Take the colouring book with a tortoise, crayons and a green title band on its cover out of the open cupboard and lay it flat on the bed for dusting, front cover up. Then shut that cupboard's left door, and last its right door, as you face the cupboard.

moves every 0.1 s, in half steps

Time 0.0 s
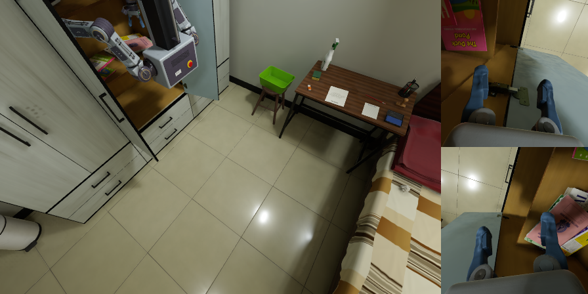C558 R349654591488599489401489507072e413613590 L285658511499599514576510436072e351611488

L500500500500500500460
L493508514504500504460
L484522533508498512460
L472540559514496522500
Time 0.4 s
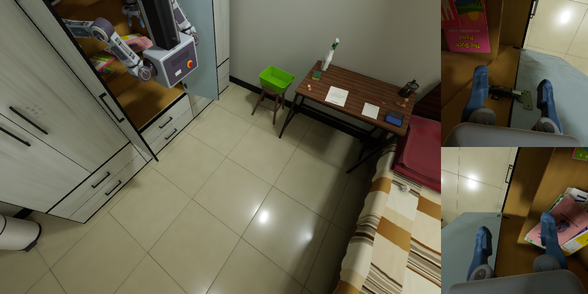C558 R349654591488599489401489506072e413613590 L283660514496599516576514436071e350611488

L461554583519494531500
L454562596522494537460
L451564605524494540460
L449560609526494541460
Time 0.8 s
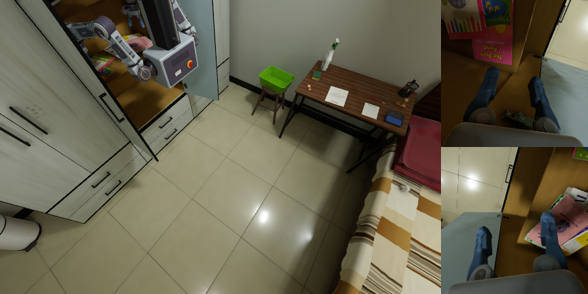C558 R349654591488599489401489506072e413613590 L275671530476593527573536442039e350611495

L448554610526494541460
L448544613526494538466
L446536617522494534500
L444526621519496531500
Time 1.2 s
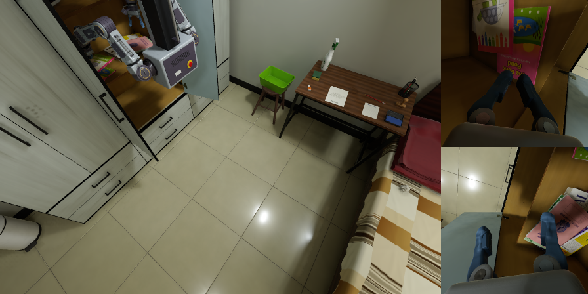C558 R349654591488599489401489506072e413613590 L266678549457582537565557450003e346614503

L444518624518496529500
L444512627518496527500
L444506627518496527500
L447504619517496525500
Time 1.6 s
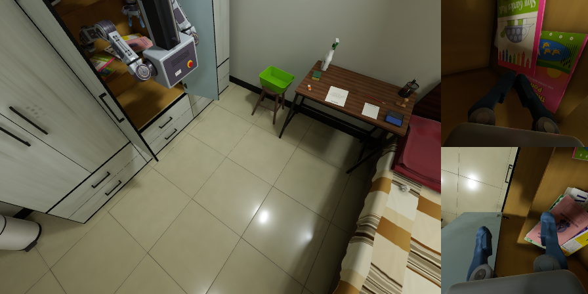C558 R349654591488599489401489506072e413613590 L256680569444571543557570457000e339622514

L455502601514496522500
L469502570512498516500
L483500539506498510500
L493500517
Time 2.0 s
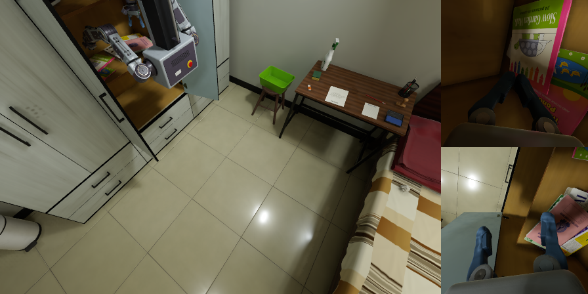C558 R349654591488599489401489506072e413613590 L251681580438564546551577462000e335630522

hold
hold
hold
R500502500
R500510500e500510500 L500508500e504510504
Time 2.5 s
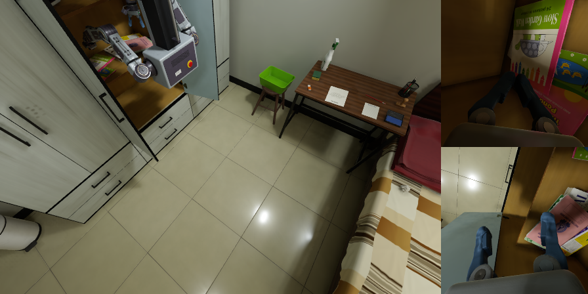C558 R349654591488599489401489506072e413613590 L251681581438563546551578462000e335631522

R500524500e500524500 L500524500e504526504
R500542500e500540500 L500542500e501542504
R500556500e501552507 L500558500e500552503
R500564500e501556513 L500564500e500556503
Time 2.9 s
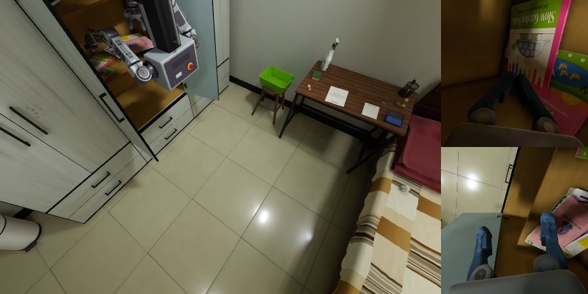C558 R349660591488599489401489506072e413619591 L251686581437563546551578463000e335636523

R500562500e501556510 L500562500e499556501
R500556500e501554504 L500556500e500554500
R500554500e501554501 L500554500e500552500
R500552500e500552500 L500552500e500552500
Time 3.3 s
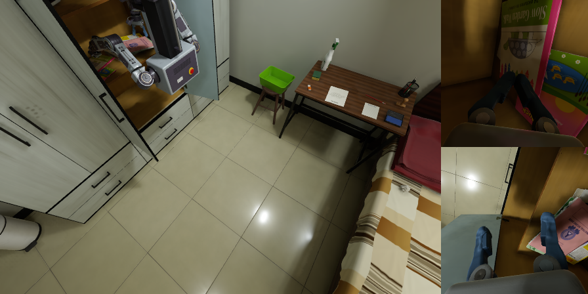C558 R349669591488599489401489506072e413628592 L251695581437563546551578462000e335646523

R500552500e500552500 L500552500e500552500
R500550500e499552499 L500550500e500552500
R500544500e499550490 L500542500e501550499
R500528500e500540484 L500528500e503538497
